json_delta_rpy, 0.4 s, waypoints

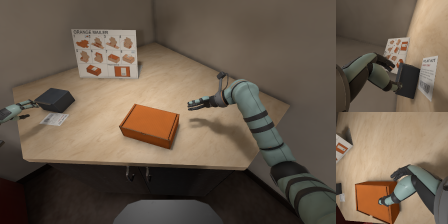R 500 -94 136, -6 97 -22, 52 -16 -84, 63, tips 12 1 105, 17 77 105, 3 77 105. L 498 618 100, 70 11 -70, -61 60 -52, 44, tips 11 -11 104, 19 -68 107, 3 -66 105. Base. Head 0 45. Camera 104 2 533, 67 0 -74, 0 -100 0

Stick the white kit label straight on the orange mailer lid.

{"right": {"rotation": {"roll": 0.1, "pitch": 0.0, "yaw": 0.0}, "thumb": {"thumb_x": 0.0, "thumb_y": 0.1, "thumb_z": 0.0}, "index": {"index_x": -0.7, "index_y": -0.2, "index_z": 0.7}, "middle": {"middle_x": 0.7, "middle_y": 0.3, "middle_z": 0.0}}, "left": {"position": {"x": 10.5, "y": -19.2, "z": -36.9}, "rotation": {"roll": 10.2, "pitch": 10.1, "yaw": -7.7}, "grip": 0.52, "thumb": {"thumb_x": 1.6, "thumb_y": -0.7, "thumb_z": 1.0}, "index": {"index_x": -0.6, "index_y": 1.8, "index_z": -0.9}, "middle": {"middle_x": 0.5, "middle_y": -0.4, "middle_z": 0.4}}, "base": {"forward": 0.0, "left": -0.1, "turn_left": 0.0}}
